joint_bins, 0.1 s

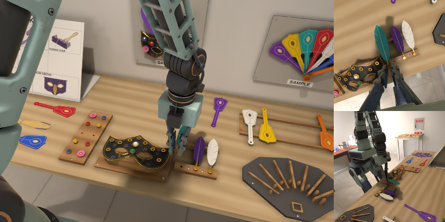R joints 25 32 -1 121 2 28 -20, 394 -183 90, -1 1 -100, -15 -99 -1, 12. Torso joints 362. Camera -31 -232 615, 73 14 -67, 21 -98 3

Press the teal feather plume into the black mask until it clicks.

116 127 125 129 132 129 146 0 128
